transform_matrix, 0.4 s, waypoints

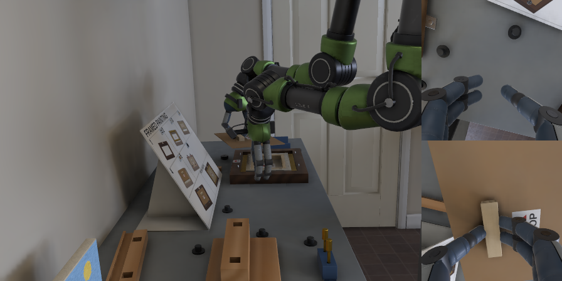R 419 -533 124, 0 1 -100, -94 -33 0, 13, tips 0 -15 144, 12 15 146, -12 16 146. L 350 -124 119, 0 0 -100, 22 -98 0, 24, tips 0 21 145, 12 -20 147, -12 -20 146. Base. Camera 361 930 476, 10 -96 -24, -99 -9 -6
right matrix: 0.334 -0.943 0.003 0.419 -0.943 -0.334 0.006 -0.533 -0.004 -0.004 -1.000 0.124; gripper: 0.013; thumb: 0.000 -0.015 0.144; index: 0.012 0.015 0.146; middle: -0.012 0.016 0.146
left matrix: 0.975 0.221 0.000 0.350 0.221 -0.975 -0.001 -0.124 -0.001 0.001 -1.000 0.119; gripper: 0.024; thumb: 0.000 0.021 0.145; index: 0.012 -0.020 0.147; middle: -0.012 -0.020 0.146
base: 0.000 0.000 0.000

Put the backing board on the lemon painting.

right matrix: 0.022 -1.000 -0.007 0.367 -1.000 -0.022 -0.002 -0.544 0.002 0.007 -1.000 0.081; gripper: 0.000; thumb: 0.000 0.011 0.131; index: 0.012 -0.009 0.135; middle: -0.012 -0.009 0.134
left matrix: 0.975 0.221 0.000 0.350 0.221 -0.975 -0.001 -0.124 -0.001 0.000 -1.000 0.120; gripper: 0.025; thumb: 0.000 0.021 0.146; index: 0.012 -0.021 0.147; middle: -0.012 -0.020 0.147
